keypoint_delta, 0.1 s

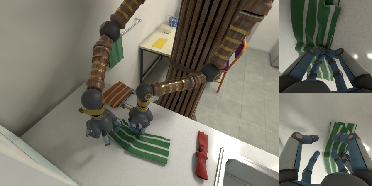R -173 693 334, 0 100 1, 94 -1 33, 70, tips 0 -45 179, 45 0 179, 0 45 179, -45 0 179. L -3 765 385, -10 97 -20, -33 16 93, 5, tips 0 9 178, 12 2 178, 2 -16 179, -12 0 180. Camera 1701, 0 75 67, 100 0 0

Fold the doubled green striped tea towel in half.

R518502487497500497505500500t500500500i500500500m500500500r500500500 L504501507494496482490495492t500485491i479499486m499524485r524501484
